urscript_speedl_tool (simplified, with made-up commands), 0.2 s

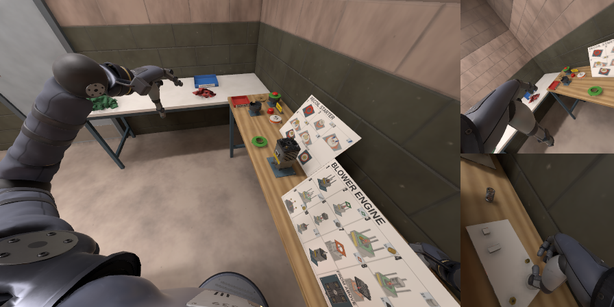R 640 662 106, 0 100 0, 70 0 71, 11, tips 17 28 106, 18 65 108, 7 43 74, -10 40 66, -21 39 59. L -189 230 460, 17 88 44, -32 47 -83, 96, tips 15 13 123, 24 -106 124, 6 -106 126, -10 -40 66, -22 -39 60. Base. Camera 1556, 0 72 69, 100 0 0

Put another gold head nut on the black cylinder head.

right: speedl(in_tool([0.020, 0.015, 0.086, 0.00, 0.00, 0.00]), a=5)
right: rq_move(239)
right: set_thumb([0.000, 0.005, -0.005])
right: set_index([0.000, -0.001, -0.001])
right: set_middle([-0.005, -0.001, 0.003])
right: set_ring([-0.005, 0.000, 0.001])
right: set_little([-0.001, -0.005, 0.003])
left: speedl(in_tool([0.000, 0.000, 0.000, 0.00, 0.00, 0.00]), a=5)
left: rq_move(0)
left: set_thumb([0.000, 0.000, 0.000])
left: set_index([0.000, 0.000, 0.000])
left: set_middle([0.000, 0.000, 0.000])
left: set_ring([0.000, 0.000, 0.000])
left: set_little([0.000, 0.000, 0.000])
set_base([0.000, 0.000, 0.00])
